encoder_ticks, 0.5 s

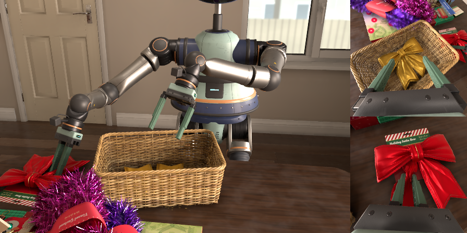R joints 46 43 -24 70 -148 76 29, 615 -486 16, 50 -25 -83, -45 -89 0, 17. L joints 85 -7 -66 61 -131 73 47, 609 -132 177, 59 -33 -74, -34 -93 14, 80. Torso joints 213. Camera 1532 13 618, -91 -12 -39, -12 99 -1
2572,2537,1777,2847,365,2907,2382,17,3014,1971,1292,2746,563,2880,2580,80,213

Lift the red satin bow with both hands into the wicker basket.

2311,2726,1893,3145,547,2898,2356,7,2979,1987,1286,2859,629,2835,2432,80,213
